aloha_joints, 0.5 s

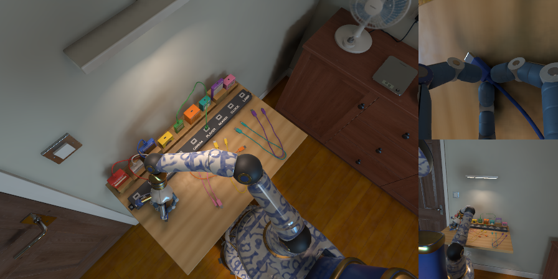R joints 8 48 43 76 2 79 69, 477 262 6, -44 38 -82, 62 -53 -58, 12, tips 0 -16 133, 12 5 133, -12 5 133. Torso joints 396. Base. Camera 271 229 1052, 26 -29 -92, -73 -68 0
[0.131, 0.843, 0.758, 1.325, 0.034, 1.377, 1.197, 0.09, 0.000, -0.016, 0.133, 0.012, 0.005, 0.133, -0.012, 0.005, 0.133, 0.396, 0.000, 0.000, 0.000]

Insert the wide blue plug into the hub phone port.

[0.130, 0.857, 0.753, 1.319, 0.030, 1.375, 1.191, 0.00, 0.000, -0.009, 0.130, 0.004, 0.003, 0.129, -0.004, 0.003, 0.129, 0.395, 0.000, 0.000, 0.000]
